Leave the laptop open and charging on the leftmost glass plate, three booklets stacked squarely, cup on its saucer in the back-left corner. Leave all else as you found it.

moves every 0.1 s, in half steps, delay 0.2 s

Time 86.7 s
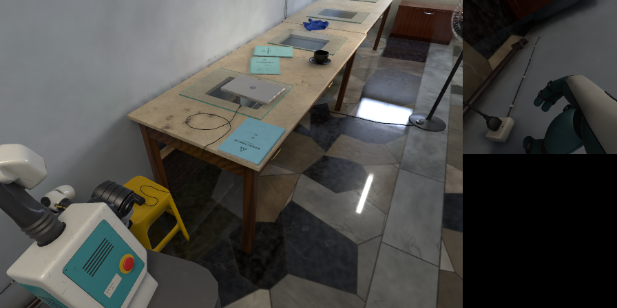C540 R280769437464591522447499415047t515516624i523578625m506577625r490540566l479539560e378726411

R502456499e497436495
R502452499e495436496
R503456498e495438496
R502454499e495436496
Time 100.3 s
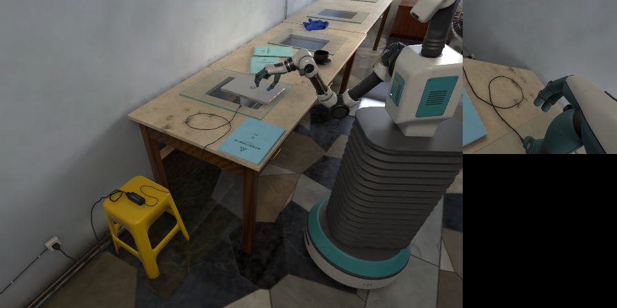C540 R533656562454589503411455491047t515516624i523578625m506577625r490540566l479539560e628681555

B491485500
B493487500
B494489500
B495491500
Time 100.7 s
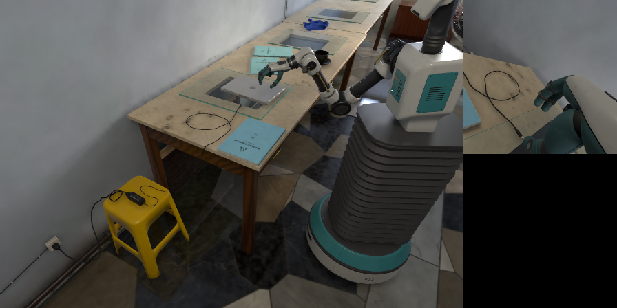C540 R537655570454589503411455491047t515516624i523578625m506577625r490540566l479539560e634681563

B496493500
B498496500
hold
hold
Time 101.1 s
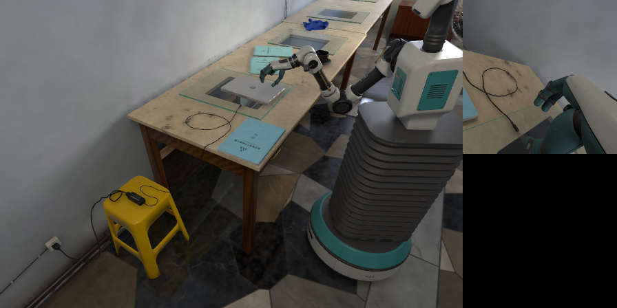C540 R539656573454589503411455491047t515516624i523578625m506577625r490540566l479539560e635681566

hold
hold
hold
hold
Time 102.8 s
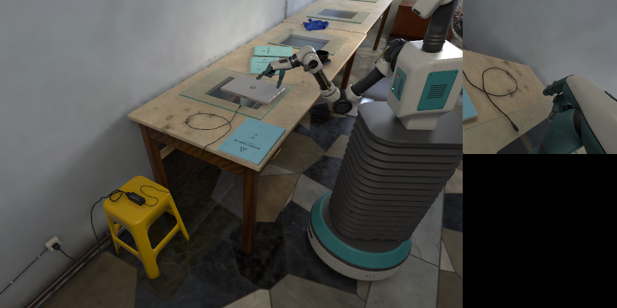C540 R539656573454589503411455491072t515488623i515606624m506544574r490540566l479539560e636681566

R430546542491526482500i500486495
R430548542492528479500t500508493i501487483
R435548536494528480500t501510487i501489486
R441546530494526480500t501510485i501490489
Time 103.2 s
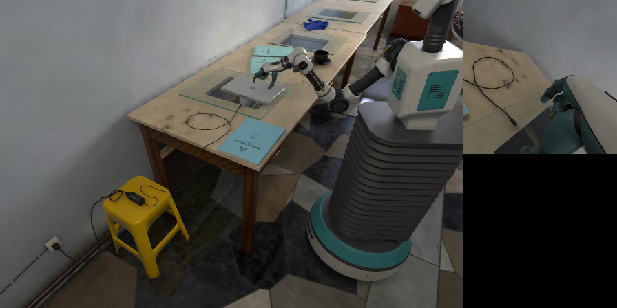C540 R530662578462592504408462504046t515504623i515588622m506544574r490540566l479539560e629678563

R446544522497524481500t501511489i501491497
R451542519499522479500t501511495i502488500
R454542513502520480500t501510498i501495500
R459540509502520480500t501510499i501495500
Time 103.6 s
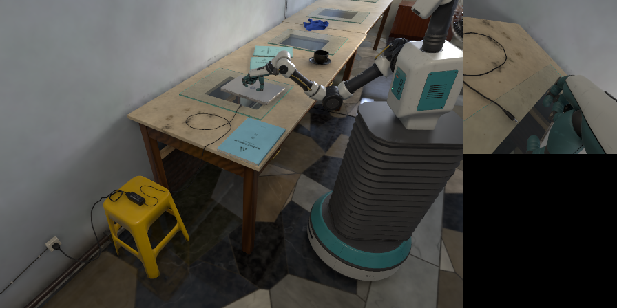C540 R518672585477597505405477522027t516516608i516573608m506544574r490540566l479539560e618671559

R466534502504516481500t500503498i501494497m500500499r500500499l500500499
R470530498506514480500t500497500i500498500m500500501r500501500l500500499
R474528493509512480500t500499501m500500501l500499500
R480522491507510481500t500502501m500500501l500500501
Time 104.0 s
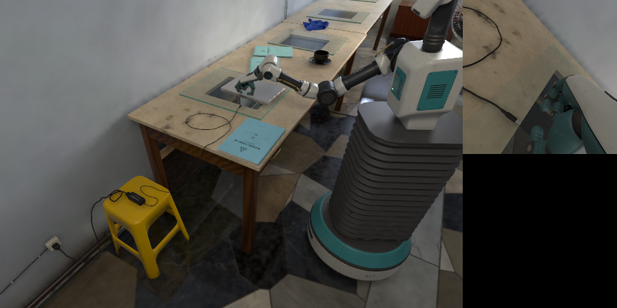C540 R509682588494599508407492535011t517527605i518563606m506544574r490540566l479539559e606659554

R490512492507506489500
Rt501507497i501493497m500500499r500500499l500500499
Rt502515493i503485492m500500497r500500497l501500497
R503496498500500500500t500500501i499501500m500500499r500499500l501500500
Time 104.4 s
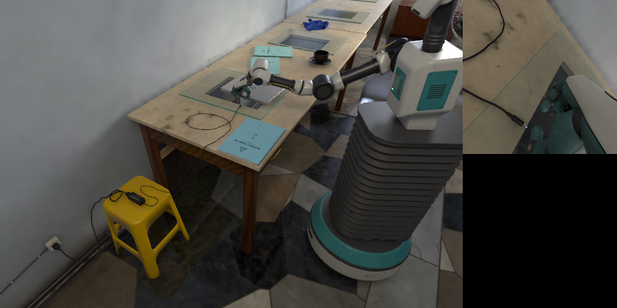C540 R505686587506599512409500540011t517528607i518565608m506544575r490541566l479539560e601652551

Rt500496502m500500501l500500501
Rt499492504i498509505
R500506496
R499526491500502500500
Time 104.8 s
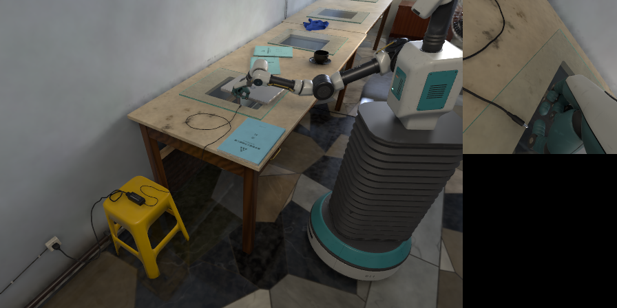C540 R506687587506599513409500541005t518533605i518561606m506544573r490540566l479539559e601652551

R499542487500504500500
R499548487
R500540488
R503530493500502500500
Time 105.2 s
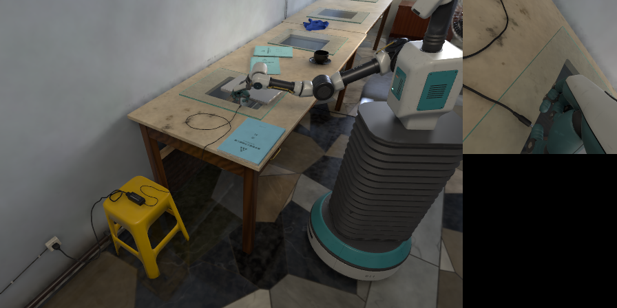C540 R505692585506599513409500542009t517529607i518564608m506544574r490540566l478539560e601653550

R502516496
R502504499
hold
R503500498500500500500i499501501
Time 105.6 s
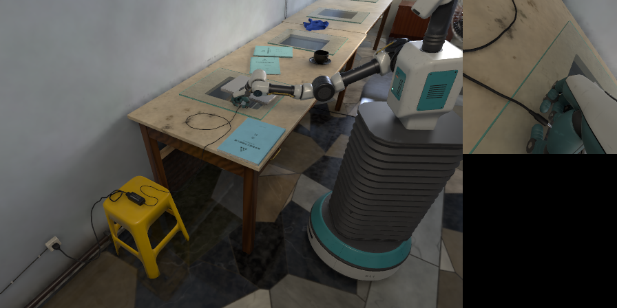C540 R505699584506599513410500543009t517529607i518564607m506544574r490540566l478539560e602653549

hold
Ri499502501
Rt500505500i500496501
hold
hold
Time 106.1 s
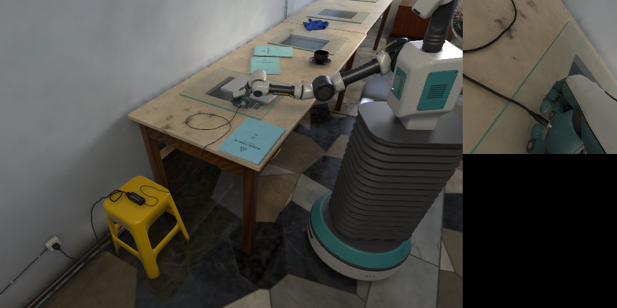C540 R505699584506599513410500543009t517529607i518564607m506544574r490540566l478539560e602653549

Rt500502500i500495501
Rt500502500
Ri500495501
Rt500502500i500495500
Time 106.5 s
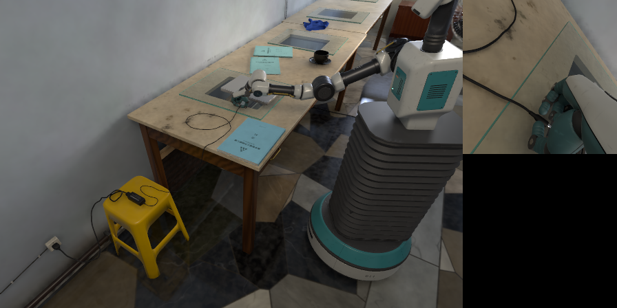C540 R504699584506599513410500543002t517534607i518559608m506543574r490540566l478539560e602653549

Rt500499499i500499499
Rt501501498i501498498m500500499r500501499l500500499
Rt501503497m500500497r500500497l501500497
Ri500497499
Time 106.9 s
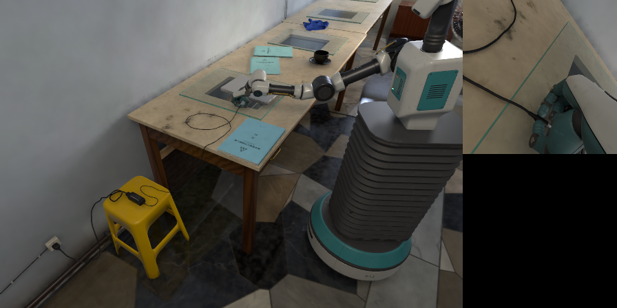C540 R504698584506599513410500543000t517535607i519555608m506543574r490540566l478539560e602653549

Rt500503499m500500497r500500497
Rt500503499m500500497r500500497l500501498
Rt500504499i500496499m500500497r500500497l500500498
Rt501505498i501495498m500500497r500500497l500500498
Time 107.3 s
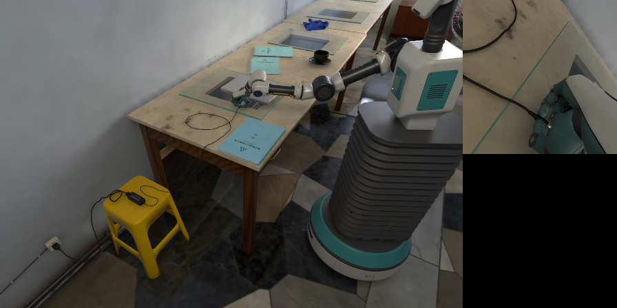C540 R504699584506599513410500543000t518535605i519555607m506544571r490540563l479539557e602653549

Rt501506498m500500497r500500497l500501498
Ri501495498m500500497l501501498
R504496500t500507497i501493497m500500497r500501498l500501498
R504486500m500501499l500501499
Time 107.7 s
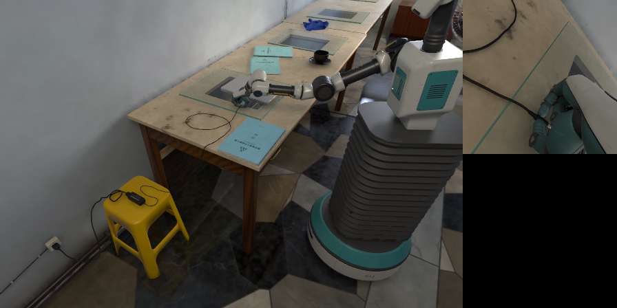C540 R504699584506599513410500543000t518536606i519555607m506544567r490540560l479540554e602653549

R510476494t501508496i502492496r499502500
R526468481t501509496i502491495
R546472471500494500500r499501500
R558482473497482499500t501507497i500492496m500500499r500501499l500500499
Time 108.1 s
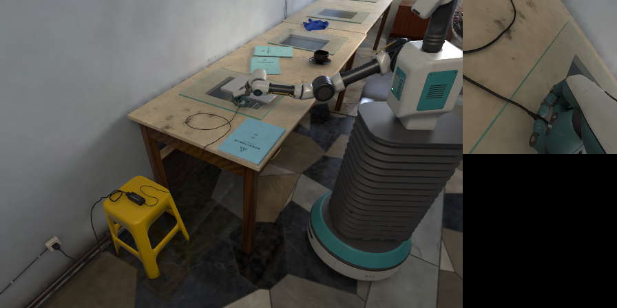C540 R505697584506599513410500543000t518536606i519555608m506544565r490541558l478541552e602654549

R563488479497470499500t501508496i500491494m500500498r500501498
R566494485496462498500t501510495i501489493
R567498486496460498500t502512494i503488492l500501499
R568498488494460499500t502513493
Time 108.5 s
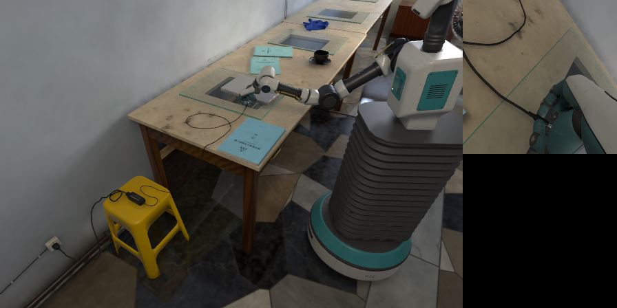C540 R517693579504599512405500530000t518536606i519554608m506545564r490543557l478541552e613669549

R567498486494462499500t502514493i502486491
R568496488496462498500i503486490
R566496489496460498500t502515492
R566498496495460496500i503485489
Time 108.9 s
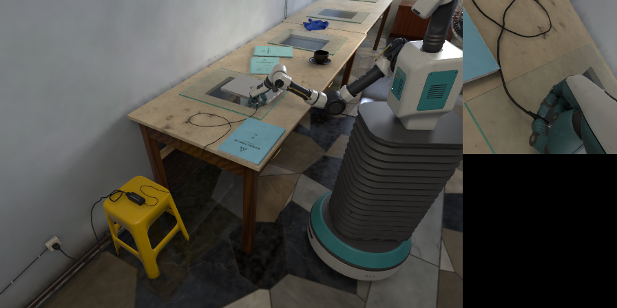C540 R528694577502599510400501507000t518537606i519554608m506545563r490543556l478542551e622675553

R564498504493462497500
R561496518494462499500
R561496530494462499500
R560496543494460499500
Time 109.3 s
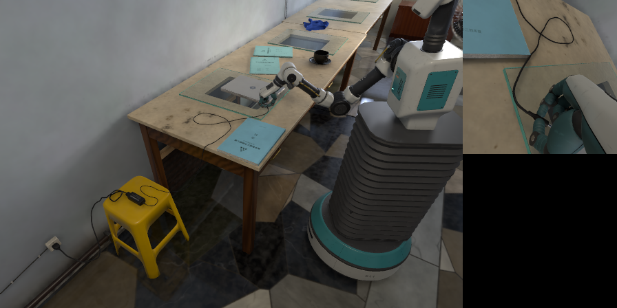C540 R541694576501600508402503480000t518537606i519554608m506545563r490543556l478542551e632681562

R559496553494462499500
R559494564496460498500
R558494570495462496500
R556494571493462497500
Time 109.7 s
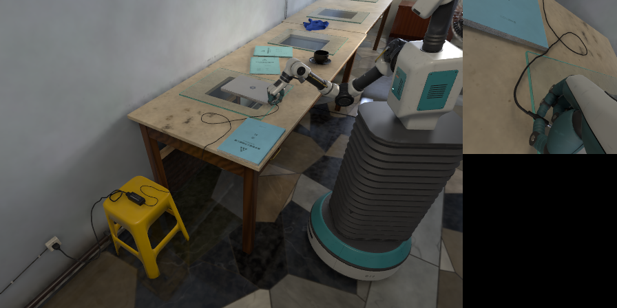C540 R553694584500600505411502454000t518537606i519554608m506545563r490543556l478542551e645678583

R557494573494462499500
R559494571494462499500
R556492571494462499500t502513493m500501499
R552492567494462499500t501512494i502486490r500501499
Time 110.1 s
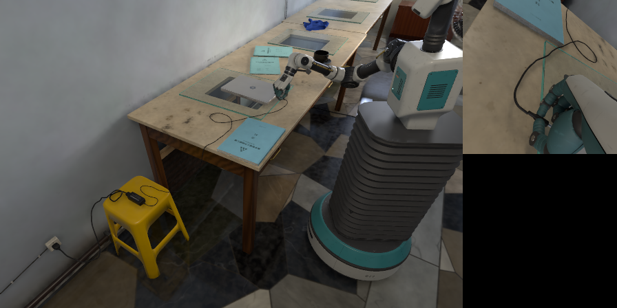C540 R566693600501600502429502430000t518537606i519554608m506545563r490543556l478542551e659659609

R542496563494468499500t501507497i502490494
R529498557497482499500t500506498i501492495
R516502551
R508502550i502492494
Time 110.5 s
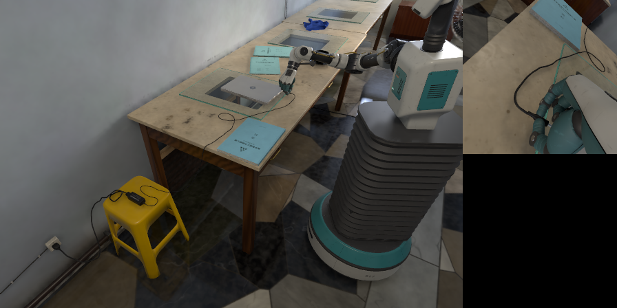C540 R575693613501600499447500415000t518537606i519554608m506546563r490544556l478542551e661649616

R502502541
R502500522
hold
hold
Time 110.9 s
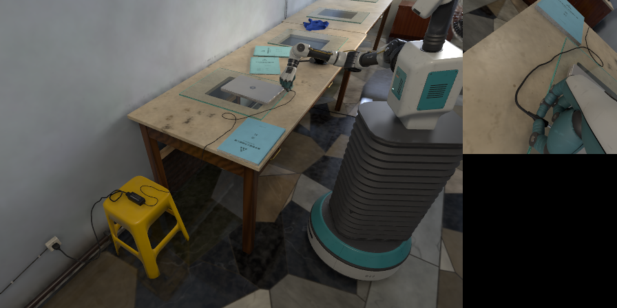C540 R576694622501600499448500415000t518536607i519554608m506546562r490544556l478542551e659649616

hold
hold
R501504497499502498500
R498510497498506497500
R497514495498508497500
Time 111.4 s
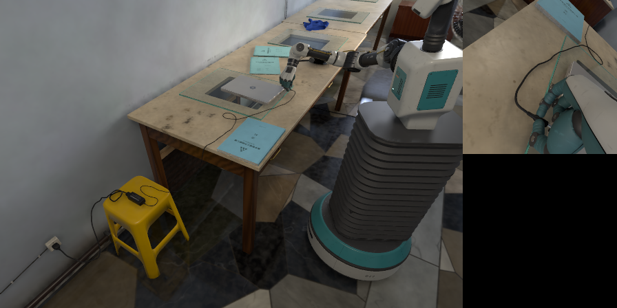C540 R576694623501600499448500415000t518536607i520554608m506546562r490544556l478542551e659649616

R497512495498508497500
hold
R501500497
hold
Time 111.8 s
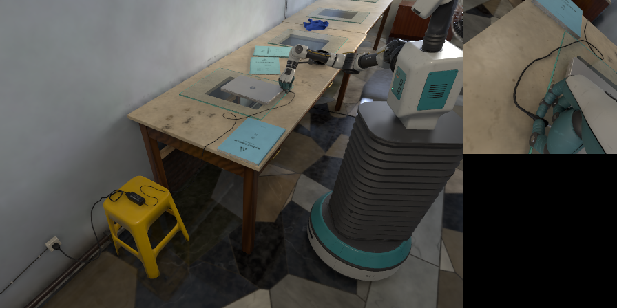C540 R576697623504600497444500417000t518536607i520554608m506546562r490544556l478542551e658651614

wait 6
R500494500
R498494501
R495496503
R495496503
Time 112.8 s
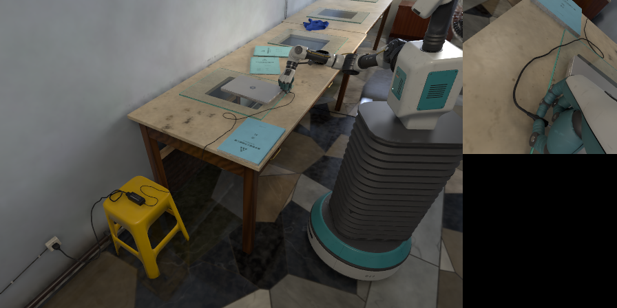C540 R575698623504600497444500417000t518536607i520554608m506546562r490544556l478542551e657652614

R495496503500500500500
hold
Rt502507497
hold
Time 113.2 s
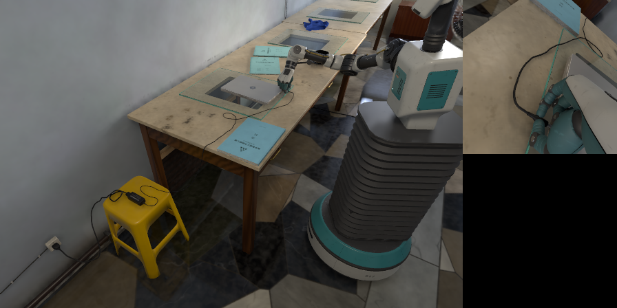C540 R574698624504600497444500417000t518536607i520554608m506546562r490544556l478542551e654652613

hold
hold
R502494499486500509500t501508496i501491494
R500494500479498516500i501490493
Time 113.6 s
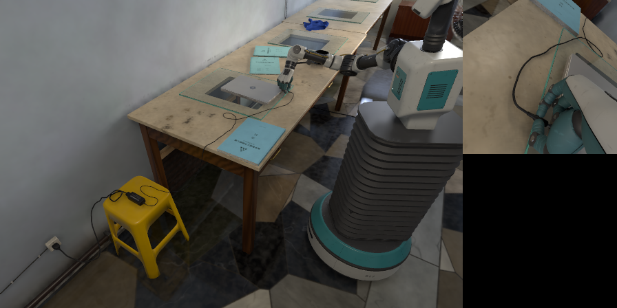C540 R574698624504600497444500417000t518536607i520554608m506546562r490544556l478542551e654652613

R500496500494498506500t501510495i502489493
R497496499517500489500t501512494i502488491
R495496496529500479500t501509496i501490493
R494496499529500479500t501510495i502489492
